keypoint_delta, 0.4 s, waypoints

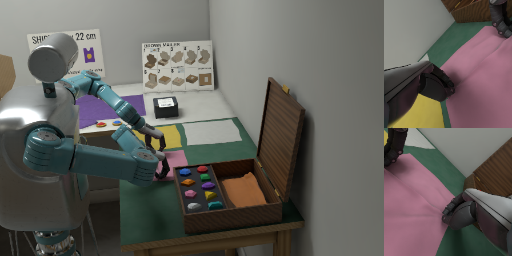R -174 886 1542, 5 100 1, 99 -5 10, 0, tips 16 44 121, 21 57 124, 4 57 123. L -196 884 1733, 2 100 0, -99 2 -11, 0, tips 17 -43 122, 21 -56 125, 5 -53 123. Base. Camera 899, -2 41 91, 100 5 0

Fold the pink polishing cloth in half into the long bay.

R501497500500500500500500500t501510496i499492497m500498500 L499498500502500500502500500t500487495i499511496m500502499 B500500500
